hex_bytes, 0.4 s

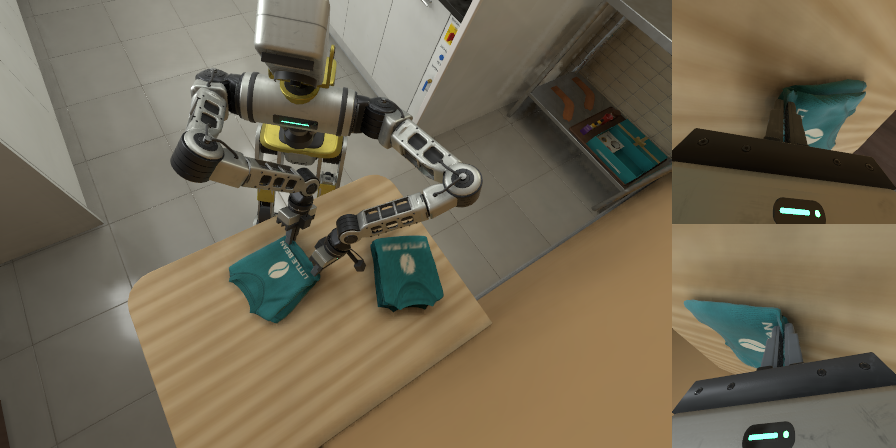R -21 940 365, -16 88 -45, 69 43 58, 5. L 60 939 269, -33 90 -28, -69 -43 -59, 4. Base. Camera 1768, 11 91 41, 99 -12 0

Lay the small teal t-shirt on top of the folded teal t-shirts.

8028068007F7800805FFF8067F77FB81680E811FFF800800800
